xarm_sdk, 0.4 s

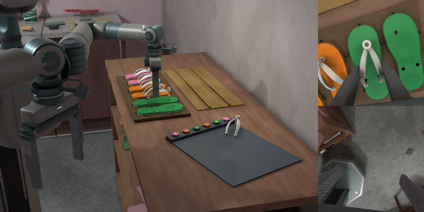R 474 -291 250, 0 0 -100, 0 -100 0, 128. L 191 630 71, 0 0 -100, 55 -84 0, 48. Base. Camera 1112 -925 753, -47 80 -38, 87 49 -3
right.set_servo_cartesian([473.5, -290.8, 250.1, 180.0, 0.1, 0.0])
right.set_gripper_position(850)
left.set_servo_cartesian([190.6, 630.2, 70.7, -179.9, -0.1, 33.2])
left.set_gripper_position(316)
base.move(0.0, 0.0, 0.0)

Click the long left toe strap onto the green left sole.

right.set_servo_cartesian([473.4, -291.1, 250.1, 180.0, 0.1, 0.0])
left.set_servo_cartesian([190.7, 630.5, 63.3, -179.9, -0.2, 33.2])
left.set_gripper_position(251)
